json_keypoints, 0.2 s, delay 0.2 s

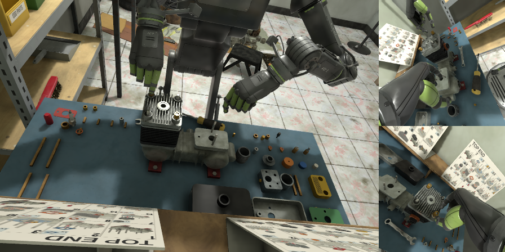R 394 -182 243, 1 -1 -100, 100 7 1, 12, tips 15 28 124, 15 66 125, 6 44 72, -10 41 63, -21 39 58. L 371 73 182, 0 0 -100, -31 95 0, 39, tips 15 -10 124, 15 -84 125, 7 -43 74, -10 -40 66, -21 -39 60. Base. Camera 892 -154 662, -66 13 -74, -1 98 18
{"right": {"points": [393.4, -181.5, 362.9, 378.5, -183.4, 242.8, 410.4, -181.0, 243.1], "thumb": [15.2, 27.9, 124.1], "index": [15.1, 65.9, 125.3], "middle": [6.1, 43.9, 71.8], "ring": [-9.6, 40.6, 63.4], "little": [-21.3, 38.8, 57.6]}, "left": {"points": [371.1, 72.6, 301.8, 361.3, 100.8, 181.9, 379.8, 44.5, 181.8], "thumb": [14.8, -9.6, 124.1], "index": [15.1, -84.3, 125.2], "middle": [6.6, -43.4, 74.4], "ring": [-9.8, -40.2, 66.0], "little": [-21.3, -39.3, 59.7]}, "base": [0.0, 0.0, 0.000]}

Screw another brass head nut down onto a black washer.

{"right": {"points": [393.0, -181.5, 367.1, 378.1, -183.5, 247.0, 409.3, -181.2, 247.2], "thumb": [15.3, 27.7, 124.1], "index": [14.5, 66.2, 125.1], "middle": [6.4, 44.1, 73.2], "ring": [-9.6, 40.6, 65.4], "little": [-21.4, 38.8, 59.9]}, "left": {"points": [371.1, 72.8, 301.8, 361.3, 100.9, 181.9, 379.8, 44.6, 181.8], "thumb": [14.8, -8.8, 124.8], "index": [15.2, -84.5, 125.2], "middle": [6.6, -43.3, 73.6], "ring": [-9.9, -40.1, 65.2], "little": [-21.1, -39.3, 59.8]}, "base": [0.0, -0.1, 0.000]}
